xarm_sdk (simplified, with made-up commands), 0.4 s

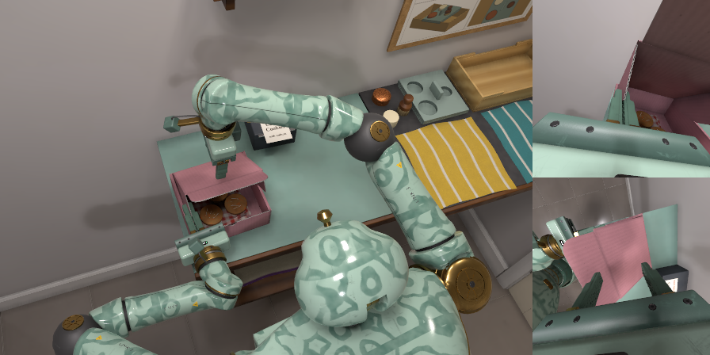R 549 53 255, 9 2 -100, 99 -12 8, 69. L 534 132 109, 100 -4 -5, -3 -100 4, 1. Base. Camera 2 253 1145, 44 -27 -86, -44 -90 5
right.set_servo_cartesian([549.3, 53.3, 255.3, 175.3, -2.0, 83.0])
right.set_gripper_position(534)
left.set_servo_cartesian([533.5, 132.1, 108.7, 141.0, -86.5, 37.1])
left.set_gripper_position(9)
base.move(0.0, 0.0, 0.0)

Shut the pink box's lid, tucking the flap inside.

right.set_servo_cartesian([550.0, 65.8, 253.7, 176.1, -0.4, 86.5])
left.set_servo_cartesian([533.8, 131.6, 108.3, 142.7, -86.2, 35.4])
left.set_gripper_position(0)
base.move(0.0, -0.1, 0.0)
